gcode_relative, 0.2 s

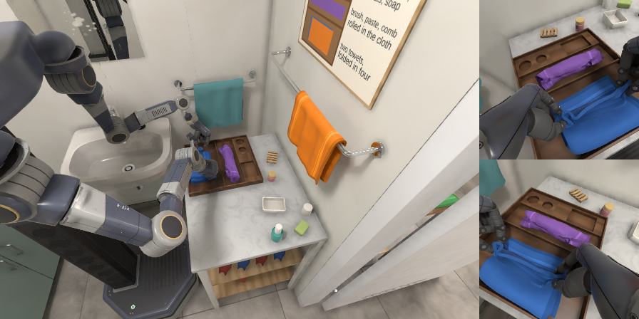R 414 137 58, -31 37 -87, 95 7 -31, 0, tips 13 38 125, 20 52 126, 7 45 63, -10 43 56, -22 42 50. L 416 289 58, -30 -37 -88, -95 7 30, 0, tips 12 -38 123, 17 -55 125, 7 -45 63, -10 -43 56, -22 -42 51. Base. Camera 429 -530 850, 15 66 -74, 97 -23 -1

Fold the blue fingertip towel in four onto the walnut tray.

T1 G91 G1 X10.1 Y-0.1 Z-8.1 A-0.4 B2.0 C0.0 S0.0
T2 G91 G1 X9.5 Y0.1 Z-8.8 A0.2 B2.1 C-0.1 S0.0
